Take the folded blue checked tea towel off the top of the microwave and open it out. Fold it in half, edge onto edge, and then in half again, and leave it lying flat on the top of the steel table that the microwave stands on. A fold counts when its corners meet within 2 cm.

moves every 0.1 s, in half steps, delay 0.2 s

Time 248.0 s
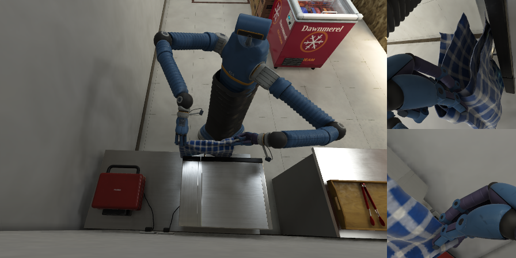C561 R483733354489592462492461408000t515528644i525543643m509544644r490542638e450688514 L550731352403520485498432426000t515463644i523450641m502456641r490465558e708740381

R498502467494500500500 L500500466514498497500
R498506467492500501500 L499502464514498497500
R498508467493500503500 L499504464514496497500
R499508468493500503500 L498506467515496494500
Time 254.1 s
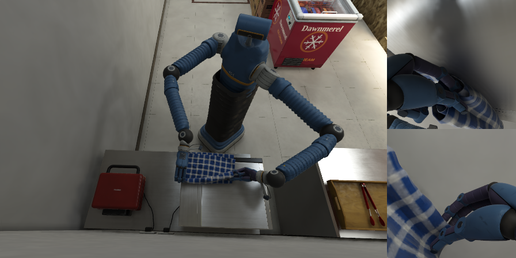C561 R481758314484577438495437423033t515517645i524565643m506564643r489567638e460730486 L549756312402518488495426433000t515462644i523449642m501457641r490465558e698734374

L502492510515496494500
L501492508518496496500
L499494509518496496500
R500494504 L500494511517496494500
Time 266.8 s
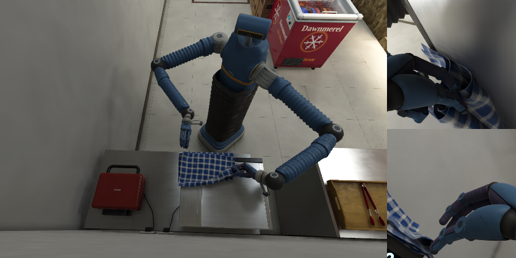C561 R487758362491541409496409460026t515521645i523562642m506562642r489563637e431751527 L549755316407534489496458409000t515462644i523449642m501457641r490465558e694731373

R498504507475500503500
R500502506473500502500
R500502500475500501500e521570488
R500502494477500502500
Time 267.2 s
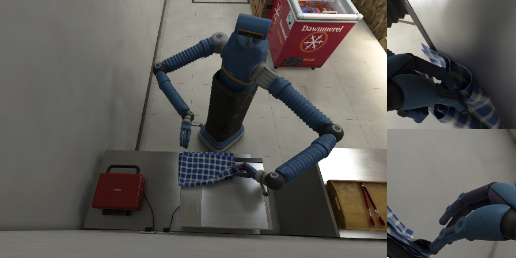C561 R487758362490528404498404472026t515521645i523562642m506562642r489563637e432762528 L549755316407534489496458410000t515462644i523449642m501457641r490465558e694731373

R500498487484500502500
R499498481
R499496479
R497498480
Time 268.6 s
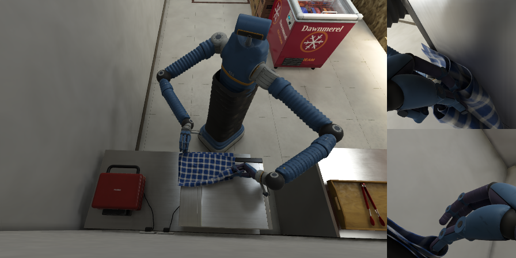C561 R486759354490514402498401486026t515521645i523562642m506562642r489563637e439773521 L549755316407534489496458410000t515462644i523449642m501457641r490465558e694731373

R500498500t500505500i500494500m500495500r500495500
R500498500i500494500r500495500
R500498500t500505500i500494500m500495500r500495500
R500498500t500504500i500494500m500495500r500495500
R502498499t500504499i500494499m500495500r500495500
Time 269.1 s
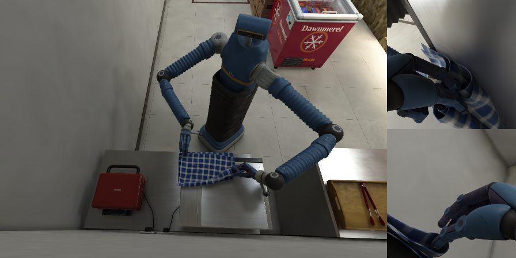C561 R486759353490514402498401486016t515525645i523556643m506557642r489558637e439774520 L549755316407534489496458409000t515462644i523449642m501457641r490465558e694731373

Rt500504499i500494499m500495500r500495500
R501498502t500504499i500494500m500495500r500495500
Rt500505499m500495500r500495500
Rt500505499i500495500m500495500r500495500
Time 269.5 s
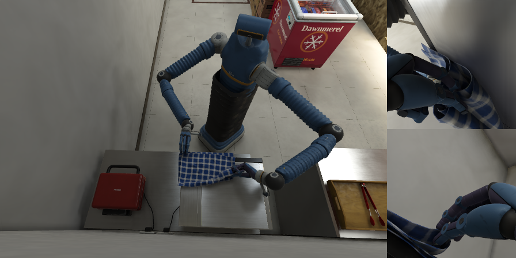C561 R486759352490514402498401486004t515531644i523549642m506551642r489552637e439774520 L549755316407534489496458409000t515462644i523449642m501457641r490465558e694731373

Rt500505499i499493499m500495500r500495500
Rt500501500m500495500r500495500
Ri499496498m500499499r500495500
Rt501514498i497491495m500496497
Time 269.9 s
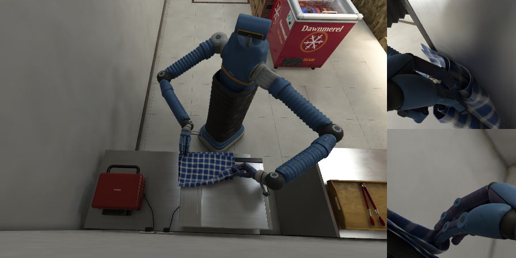C561 R486760352490514402498401486000t515534644i524547644m506547643r489546638e439774520 L549755316407534489496458409000t515462644i523449642m501457641r490465558e694731373

Rt502528496i495486492m500493495
Rt503537492i494481489m500490494
Ri494481490
hold
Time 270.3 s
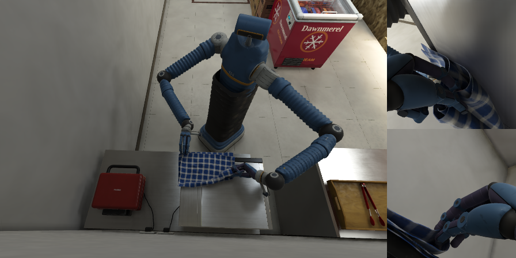C561 R486760352490514402498401486000t514536643i523545643m506546643r489542638e439774520 L549755316407534489496458409000t515462644i523449642m501457641r490465558e694731373

hold
Rt504534493m498488495
Ri494483491
hold
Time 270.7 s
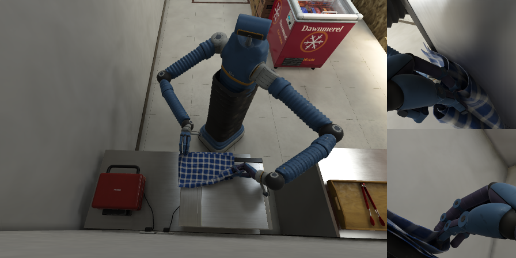C561 R486760352490514402498401486000t514538643i524543642m507547642r489541638e439774520 L549755316407534489496458409000t515462644i523449642m501457641r490465558e694731373

hold
Rm500487494
R501494502
R500486500502500499500
R497476497506500500500t505533492
R496470495509500501500e498464488
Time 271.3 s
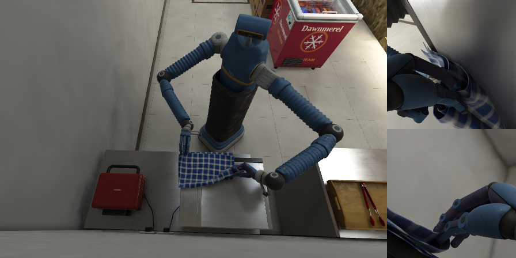C561 R486759352490514402498401486000t513539644i524542642m506548643r489541638e439774520 L549755316407534489496458409000t515462644i523449642m501457641r490465558e694731373

R496470495510500498500e497458486
R496472495510500498500
R496474495510500498500
R496472495508500499500
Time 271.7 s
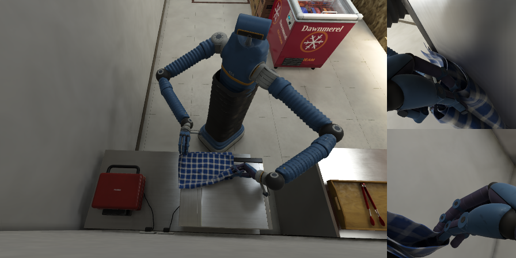C561 R485756350490519402498402481000t513539643i524542642m506548643r489541638e438767519 L549755316407534489496458409000t515462644i523449642m501457641r490465558e694731373

R498472494508500499500
R498472494508500499500
R497472497508500499500
R498480501506500500500
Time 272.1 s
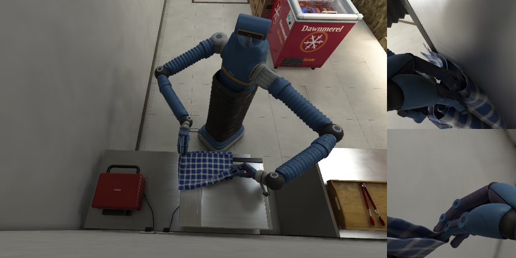C561 R484751349490526404497403474000t513539643i524542642m506548643r489541638e437760518 L549755316407534489496458409000t515462644i523449642m501457641r490465558e694731373

R499490503
hold
hold
hold
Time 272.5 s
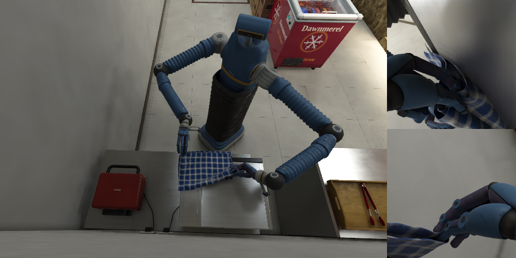C561 R484747347491531405497405469000t513539643i524542642m506548643r489541638e437754517 L549755316407534489496458410000t515462644i523449642m501457641r490465558e694731373

R500486506e504492492
R501478508e502482493
R499474509
R499478509
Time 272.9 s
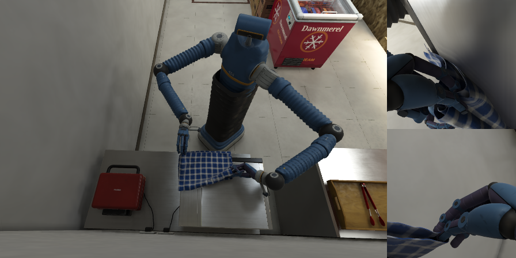C561 R484746348491531405497405469000t513539643i524542642m506548643r489541638e437754517 L549755316407534489496458409000t515462644i523449642m501457641r490465558e694731373

R499478509
R499478509
R499476509
R499476509
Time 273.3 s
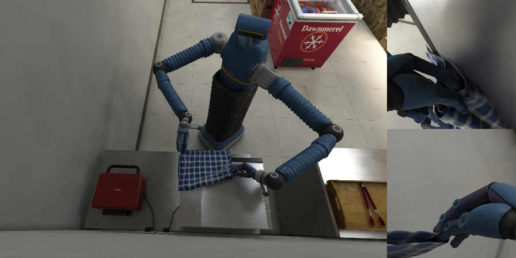C561 R484742349491531405497405469000t513539643i524542642m506548643r489541638e436750518 L549755316407534489496458409000t515462644i523449642m501457641r490465558e694731373

hold
hold
R500496504
hold
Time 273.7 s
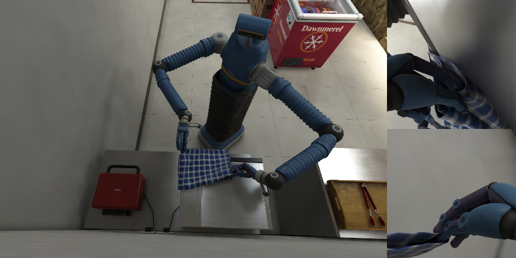C561 R484739350491531405497405469000t513539643i524542642m506548643r489541638e435748519 L549755316407534489496458410000t515462644i523449642m501457641r490465558e694731373

hold
R498514505e505512492
R493534505e506528493
R491542505e507540495
R493542505e507538495
R496544506e507538495
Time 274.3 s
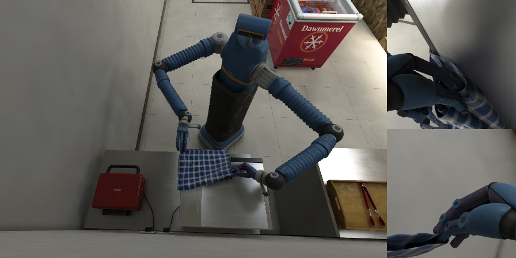C561 R483742350491531405497405469000t513539643i524542642m506548643r489541638e435750519 L549755316407534489496458409000t515462644i523449642m501457641r490465558e694731373

R498542507e507536495
R501540508
R504534509
R503520507
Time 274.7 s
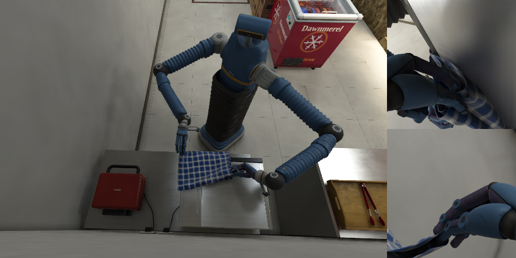C561 R482753350491531405497405469000t513539643i524542642m506548643r489541638e435758520 L549755316407534489496458409000t515462644i523449642m501457641r490465558e694731373

hold
hold
hold
R501496504
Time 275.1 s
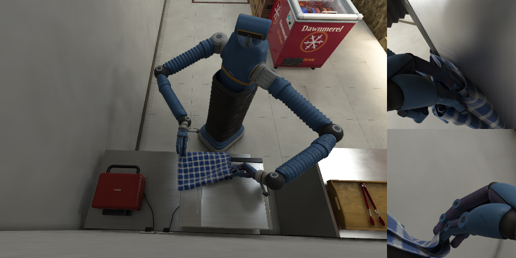C561 R482758351491531405497405469000t513539643i524542642m506548643r489541638e436762521 L549755316407534489496458410000t515462644i523449642m501457641r490465558e694731373

hold
Rt504527495i495489493m499490495r500503500
Rt503506500i499504498m500503498r500513501
Rt502483501i500521501m500516499r500518500
Rt502475501i500519500m500516499r500523501
Rt502472500i499520499m500515499r500514499
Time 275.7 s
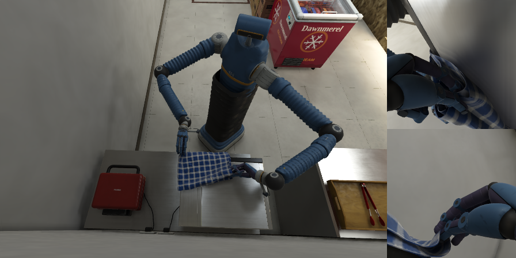C561 R482758351491531405497405469000t513541644i524546642m506552643r489549638e436762521 L549755316407534489496458409000t515462644i523449642m501457641r490465558e694731373

Rt500487500i499510500m500507500r500508499
Rt500497500i499504500m500502500r500502499
hold
hold
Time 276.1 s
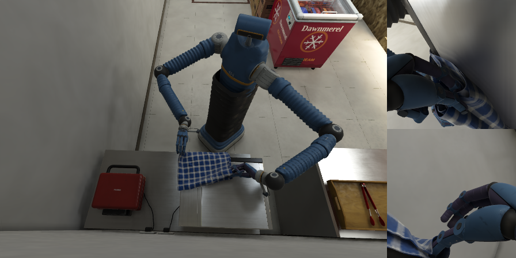C561 R482758351491531405497405469038t515515644i523568642m506568642r489566637e436762521 L549755316407534489496458409000t515462644i523449642m501457641r490465558e694731373

hold
R499494503
Rt500500499
R502494506
R502494510
R501494519t500499500
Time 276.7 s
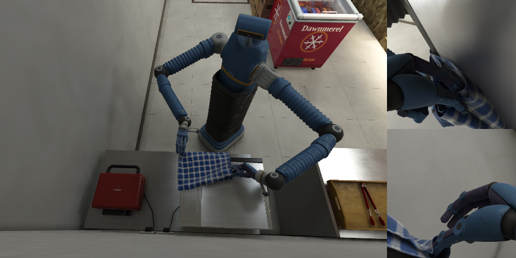C561 R482758351491531405497405469037t515516645i523567642m506567642r489567637e436762521 L549755316407534489496458409000t515462644i523449642m501457641r490465558e694731373

R500494530e493494511
R507496547e489496521
R515496563e485502533
R533498566498502501500e489508528
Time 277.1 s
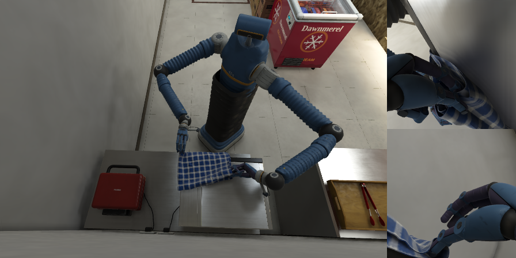C561 R482758354491531405497405469036t515517644i523567642m506567642r489567637e434762523 L549755316407534489496458409000t515462644i523449642m501457641r490465558e694731373

R554496559494504500500e499514509
R573500547494504500500e509524490
R579502539494504500500e514526480
R580504536494502500500e518528474
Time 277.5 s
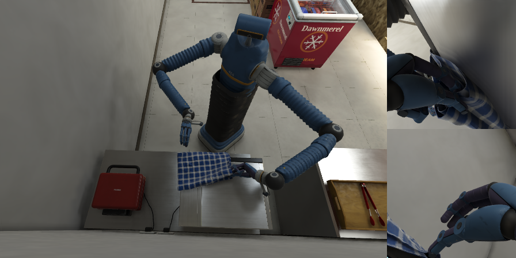C561 R487758365489530405497405470036t515516644i523567642m506567642r489567637e432762530 L549755316407534489496458410000t515462644i523449642m501457641r490465558e695731373

R580504536492502501500e519528471
R580506530493504503500e526530462
R584510518493504503500e536534448
R585510504492504501500e540536442
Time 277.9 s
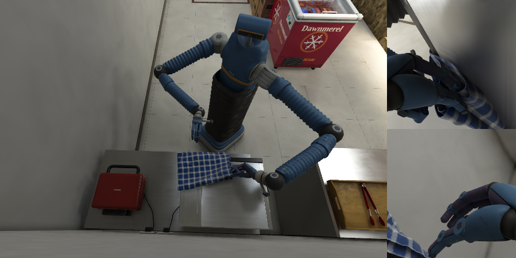C561 R504759373487525404496403475036t515516644i523567642m506567642r489567637e434768527 L549755316407534489496458409000t515462644i523449642m501457641r490465558e694731373

R584516496494504500500e547540438
R585518492494504500500e553540435
R585518492494504502500e555538437
R581518489494504502500e558536438
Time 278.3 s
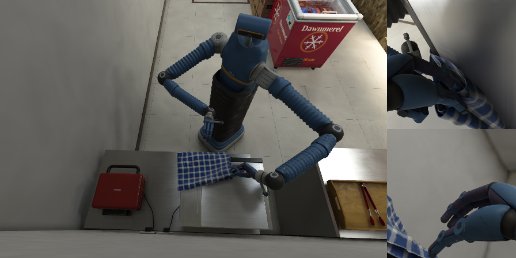C561 R521761376484520403497402480036t515516644i523567642m506567642r489567637e442775516 L549755316407534489496458410000t515462644i523449642m501457641r490465558e694731373

R575518483494504500500e562532436
R559516476e554526445
R538514471498500501500e542516459
R519508478e528508472
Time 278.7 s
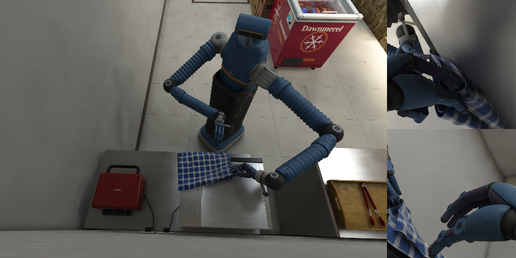C561 R539766372480516403497401485036t515516644i523567642m506567642r489567637e453782503 L549755316407534489496458409000t515462644i523449642m501457641r490465558e694731373

hold
hold
hold
R501496502
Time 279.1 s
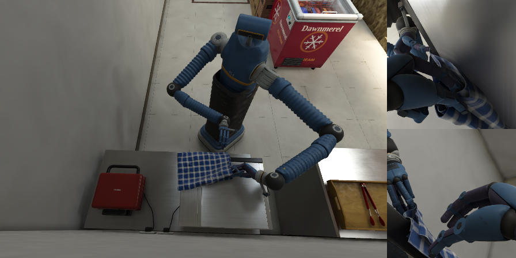C561 R546769367480514403497401486036t515516644i523567642m506567642r489567637e459784498 L549755316407534489496458409000t515462644i523449642m501457641r490465558e694731372

R504494492
R504492483
R503490480
R503490480e516492479
